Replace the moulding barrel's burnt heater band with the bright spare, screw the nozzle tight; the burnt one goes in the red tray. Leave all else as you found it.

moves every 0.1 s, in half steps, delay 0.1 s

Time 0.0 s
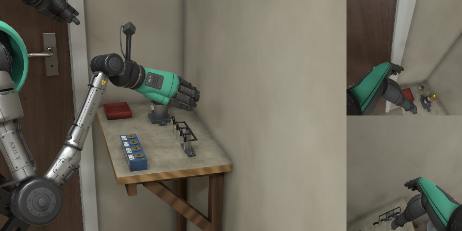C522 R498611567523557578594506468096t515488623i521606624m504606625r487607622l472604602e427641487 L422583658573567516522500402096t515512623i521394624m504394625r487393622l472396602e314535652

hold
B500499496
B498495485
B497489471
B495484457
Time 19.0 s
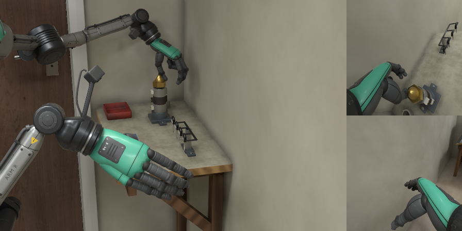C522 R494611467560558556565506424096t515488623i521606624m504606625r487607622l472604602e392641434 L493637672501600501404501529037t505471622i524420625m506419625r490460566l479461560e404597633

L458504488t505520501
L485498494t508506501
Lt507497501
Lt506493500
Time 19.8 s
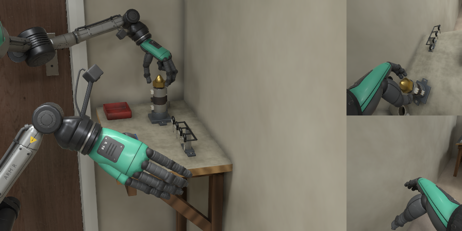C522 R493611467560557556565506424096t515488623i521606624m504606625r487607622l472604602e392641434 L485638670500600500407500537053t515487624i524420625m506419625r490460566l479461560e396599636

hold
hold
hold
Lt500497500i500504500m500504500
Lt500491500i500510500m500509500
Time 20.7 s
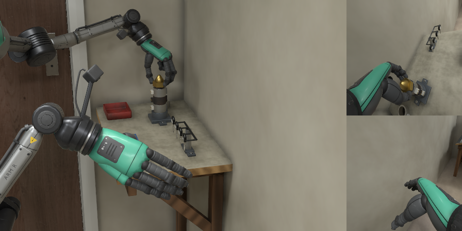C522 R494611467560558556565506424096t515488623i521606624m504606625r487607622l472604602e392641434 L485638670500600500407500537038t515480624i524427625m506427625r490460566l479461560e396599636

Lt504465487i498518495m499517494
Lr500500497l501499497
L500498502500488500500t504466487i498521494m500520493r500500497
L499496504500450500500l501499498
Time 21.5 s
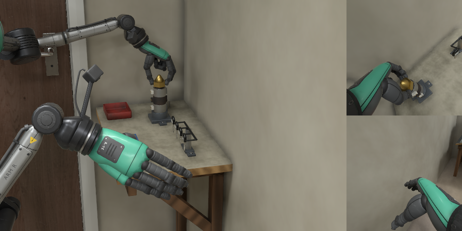C522 R493611467560557556565506424096t515488623i521606624m504606625r487607622l472604602e392641434 L485638670499600500402499481032t516476624i524429625m507428625r490460559l479460553e384600639

L501496502500394500500t502472491i497516496m499515495r500499498l500499498
L500496502500392500500t501473491i498515496m499514495r500499499
L500496502500392500500t501475492i498514496m499513495r500499499l500499499
L500496502502392500500t500476493m499512496r500499499
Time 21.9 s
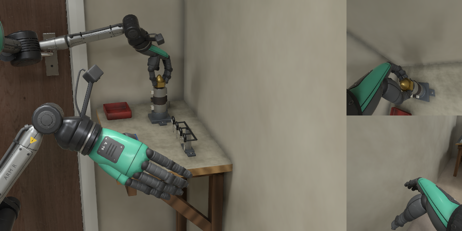C522 R494611467560558556565506424096t515488623i521606624m504606625r487607622l472604602e392641434 L486638670500600499441500419033t516476624i524429625m506429625r490459557l478459551e386602639

L500496502502394500500i498513497r500499499
L500496500502394500500t500476493i499512497
L498496500500404502500
L499494498501440502500
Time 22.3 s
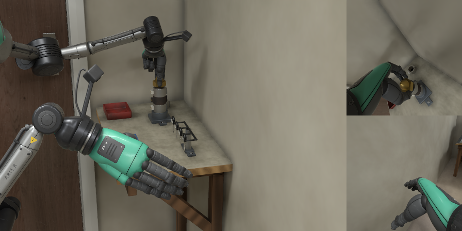C522 R494611467560558556565506424096t515488623i521606624m504606625r487607622l472604602e392641434 L486638671500600500512500401033t515477624i524430625m506429625r490458556l478458551e403605629

L499492498502476500500t502475492i498512497
L496488499
L496484499
Lt502473492i499513497m500513496r499499500
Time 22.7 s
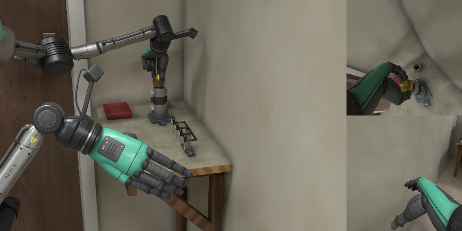C522 R494611467560558556565506424096t515488623i521606624m504606625r487607622l472604602e392641434 L486636671500600500530500405033t515477624i523430625m506429625r490458556l478458551e411603625

hold
hold
hold
Lt504475493m499512496
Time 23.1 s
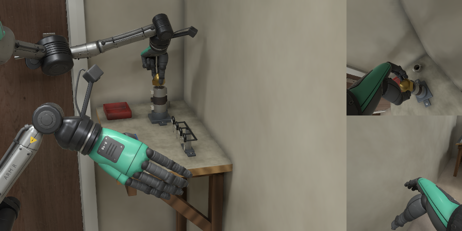C522 R494611467560558556565506424096t515488623i521606624m504606625r487607622l472604602e392641434 L486636671500600500529500404033t514477624i524430625m507429625r490457556l478458551e411603625

hold
Lt502482495i498509498m500510497
L499494498t501487496i498506498m500508497
L499478496500504502500t500487497m500507497
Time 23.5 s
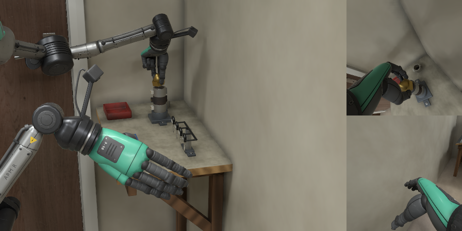C522 R494611467560558556565506424096t515488623i521606624m504606625r487607622l472604602e392641434 L486636671500600500529500404031t515476624i525431625m506429625r490457556l478458551e412603625

L502466484499510504500t500486496i498507498m500508497
L505470456501526506500t501481495i498509498m500509497
L507488428502542511500t501477494i498511498m500511497
L507518411503554513500t502472491i498513496m500514495e469526509
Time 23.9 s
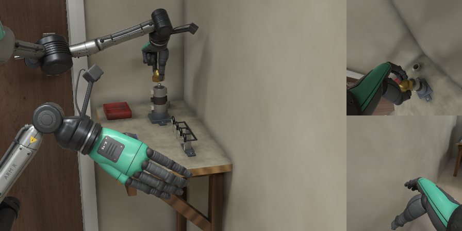C522 R494611467560558556565506424096t515488623i521606624m504606625r487607622l472604602e392641434 L486631665497600501517501401032t515476624i524430625m506429625r490457556l478458551e411603626

L508546409503556515500t502470489i498516495m500516494e470530505
L507576419503548513500t502470489e471534499
L508594434504538509500i498515496
L505600444504532507500t502472490i498514496m500515494
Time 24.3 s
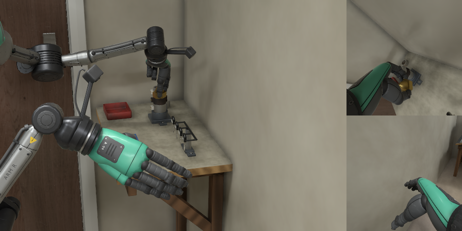C522 R493611467560558556565506424096t515488623i521606624m504606625r487607622l472604602e392642434 L487640650489599505485504401031t515475624i524431625m506429625r490457556l478458551e405609626

L504594450504530507500t501474491i498513496
L504574458503524505500t501476492i498512497m500513495
L501550469501518502500t501478493i498511497
L499524485m500512496
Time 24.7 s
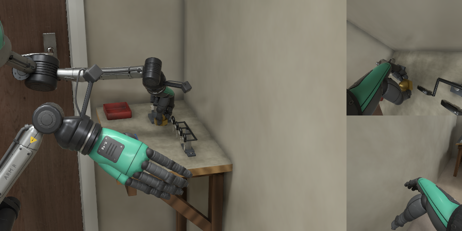C522 R494611467560558556565506424096t515488623i521606624m504606625r487607622l472604602e392641434 L488660639486598511463505407031t515475624i524431625m506429625r490457556l478458551e401616624

L499506496t500479494i498510498
L500498500500500500500m501511496
Lt500480494
L500500500
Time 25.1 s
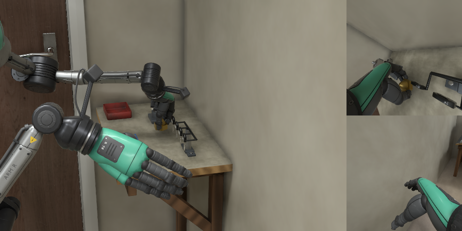C522 R493611467560558556565506424096t515488623i521606624m504606625r487607622l472604602e392641434 L488662637486598512460505408031t515476624i524431625m506429625r490457556l478458551e401617623

L500510500
L500520500
L500524500t501478494i498511497
L500522500
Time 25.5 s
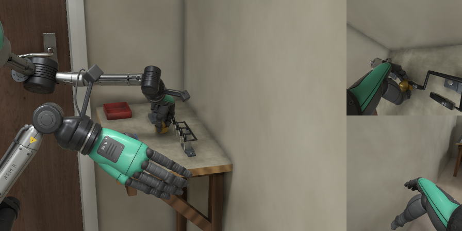C522 R493611467560558556565506424096t515488623i521606624m504606625r487607622l472604602e392641434 L488665638486598512460505408031t515476624i524431625m506429625r490457556l478458551e401617623

L498516500
L499510498
hold
hold
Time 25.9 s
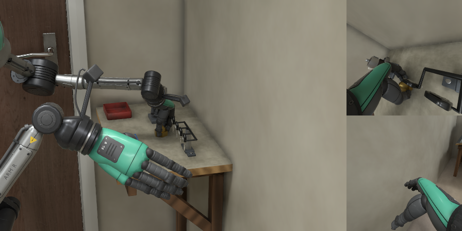C522 R493611467560557556565506424096t515488623i521606624m504606625r487607622l472604602e392641434 L488668638486598512460505408031t514475624i524431625m506429625r490457556l478458551e400619622

L500502500t502478493m500513495
hold
Lt501484496i499508498m500509497
Lt500495499i500502499m500503499
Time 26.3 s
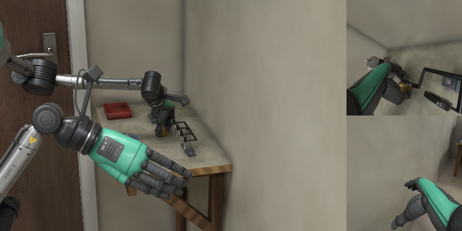C522 R493611467560557556565506424096t515488623i521606624m504606625r487607622l472604602e392641434 L488668638486598512460505408031t514475624i524431625m506428625r490457556l478458551e401619622

L500500500t500501500i500499500m500499500
L500498500t500502500i499499500m500499500
L500492500t500502500i499498500m500499500
L500476500t500502500i500498500m500498500
L498454501500498498500t500506500i500494500m500494500r500501502l500501501
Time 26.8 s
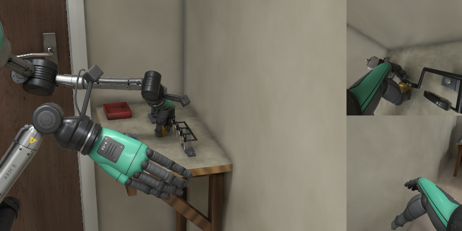C522 R494611467560558556565506424096t515488623i521606624m504606625r487607622l472604602e392641434 L488668637486598512460505408036t514478624i524428625m506426625r490457556l478458551e401619622

L494434509498492493500t501512500i500489500m500489500r500502503l501502503e495478521
L488424516493482486500i500490500m500492500r501503504l501502506
L478420530488470472500r500501506l500500504
L471424536487460462500r500500504l500500502
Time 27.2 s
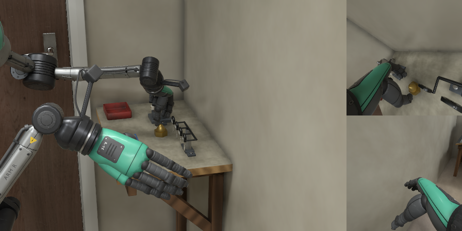C522 R493611467560557556565506424096t515488623i521606624m504606625r487607622l472604602e392642434 L488656639490599509466506406056t515488624i524418625m506417625r490459559l478460554e399615626

L467428543488454456500t500501501r500500502l500500502
L467432543493450453500r500500502
L465444541497450452500r500500502
L466458539501450453500r500500502l501500501
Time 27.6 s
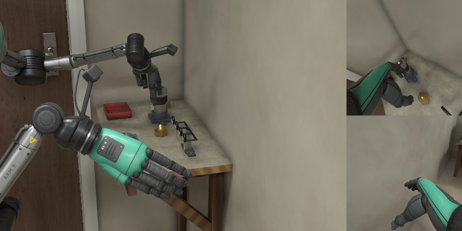C522 R493611467560557556565506424096t515488623i521606624m504606625r487607622l472604602e392642434 L482641647519598503498504400060t515490624i524416625m506416625r490460563l478460558e390614631

L466474539505450454500r500500502
L468486538511448453500e464514497
L471496536515448456500l500501501
L474502533516452459500
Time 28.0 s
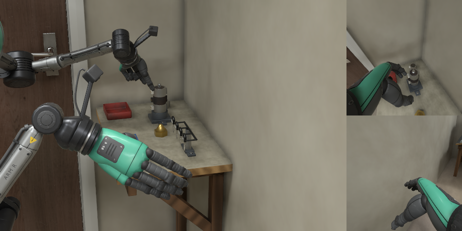C522 R493611467560557556565506424096t515488623i521606624m504606625r487607622l472604602e392641434 L477634654544588515529501404060t515490625i524416625m506416625r490460566l479460558e381616632

R500500500 L480506524516462469500
L486504517513474479500
L492500508507486489500
hold
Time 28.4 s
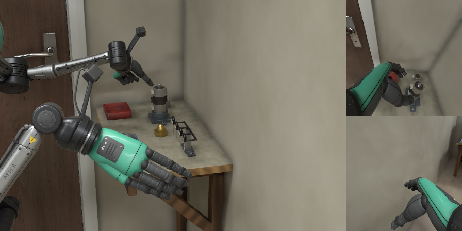C522 R493611467560558556565506424096t515488623i521606624m504606625r487607622l472604602e391641434 L473634661558571541558500419060t515490625i524416625m506416625r490460566l478461559e378620629

L500500500
hold
L502502500
L509510504
L518520511
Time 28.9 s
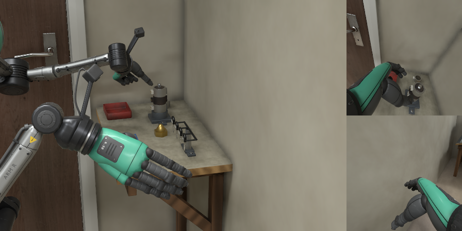C522 R493611467560557556565506424096t515488623i521606624m504606625r487607622l472604602e391641434 L472634662558570543560499420060t515490625i524416625m506416625r490460566l478461559e378620629

L529532515
L536538519
L538538522
L534530521
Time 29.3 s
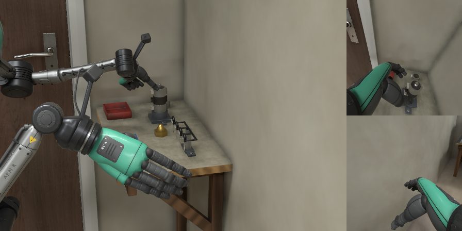C522 R493611467560558556565506424096t515488623i521606624m504606625r487607622l472604602e391641434 L478640665558570543560499420060t515490625i524416625m506416625r490460566l478461559e383622627

L530520520
L523512516
L514504510
hold
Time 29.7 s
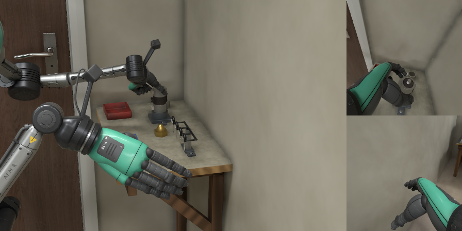C522 R493611467560558556565506424096t515488623i521606624m504606625r487607622l472604602e391641434 L484645669558570543560499420060t515490625i524416625m506416625r490460566l478461559e388622624

hold
hold
Lt500498500i500504500m500503500
Lt500492500i500509500m500509500
Lt500489500i500512500m500512500
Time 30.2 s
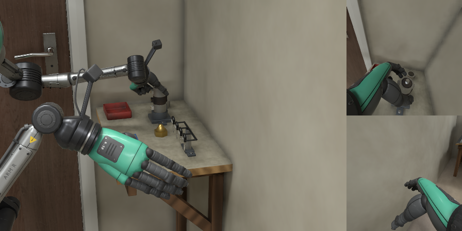C522 R493611467560557556565506424096t515488623i521606624m504606625r487607622l472604602e391641434 L485645669558570543560499420059t515490625i524417625m506416625r490460566l478461559e389622624

Lt500489500i500511500m500512500
Lt500495500i500501500m500505500
Lt500501500i499501500m500501500
Lt501490498i499505499m500505498r500500499l501500499
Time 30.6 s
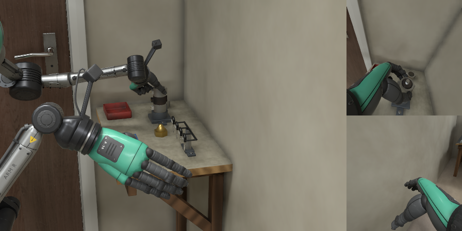C522 R493611467560557556565506424096t515488623i521606624m504606625r487607622l472604602e391641434 L485645670558570543560499420039t515481625i524426626m506427626r490460566l478461559e389622624

Lt501480495i499511498m499510496r500500497l501500497
L500496500t502474493i499514497m499514495e501494506
L500482500t502476493r500500497l501500497
L500464500t502475493i498515497m500514496r500500497l501500498
L498452500r500500497l500500498
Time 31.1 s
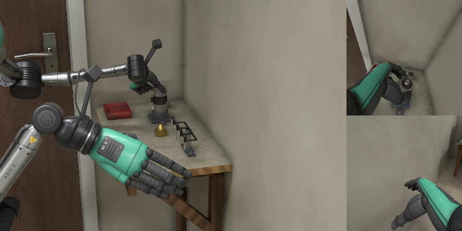C522 R493611467560558556565506424096t515488623i521606624m504606625r487607622l472604602e392641434 L485645670558570543560500420036t515478624i524428625m506428625r490460563l479461557e389622625

L497448497r500500497l500500498
L490444491
L478444482t503476494i499513497m500513496r500499497l500499498
L456458469t502478494i499512497m500512496e469492517
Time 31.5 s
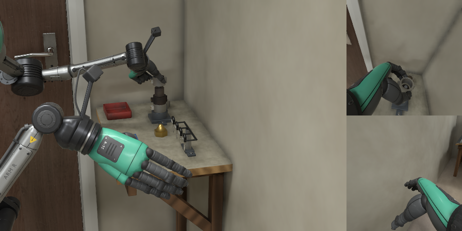C522 R493611467560557556565506424096t515488623i521606624m504606625r487607622l472604602e392641434 L484634669558569543560499420036t515479624i524428626m506428625r490460560l479461554e389620627

L443482457t502479494m499511496e453498515
L444526458t502480495i498511497m499511497r500499498l500499499e447510506
L453566464t502480495m499510497e448520494
L462594472t502478495m500511497r499499499l500499499e452526486
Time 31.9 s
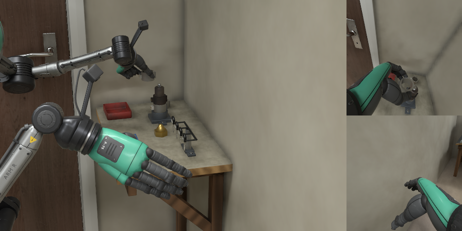C522 R493611467560557556565506424096t515488623i521606624m504606625r487607622l472604602e392641434 L474630661558569543560499420036t515479624i524429625m506429625r490459557l479460552e381619629

L467600475t502476493i499512497r499499499l500499499e457526483
L471600476t503475493m500512496e463524483
L472592479r500499499e469520482
L478572482e477516486
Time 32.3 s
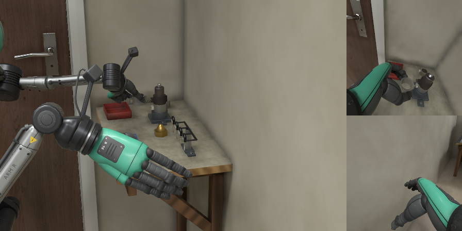C522 R493611467560558556565506424096t515488623i521606624m504606625r487607622l472604602e392641434 L468647657558570543560499420036t515479624i524429625m506429625r490458556l478458551e372625626

L484550488t502476494r500499500
L491526494
hold
hold
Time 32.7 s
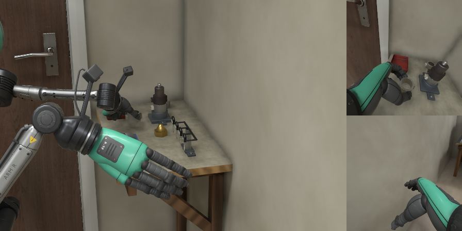C522 R493611467560557556565506424096t515488623i521606624m504606625r487607622l472604602e392641434 L464661653558569543560499420036t515479624i524429625m506429625r490457556l478458551e368627624

L500500500500500502500t502478494m500511496
L500510500501500504500
L500520500500500508500
L502524500500500508500
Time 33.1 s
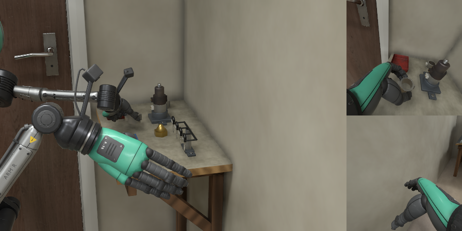C522 R493611467560557556565506424096t515488623i521606624m504606625r487607622l472604602e392641434 L464662653557570543560500420036t515479624i524429625m506429625r490457556l478458551e369627624

L502522500500500508500t502475493m499512496
L500518500
L498512500
hold
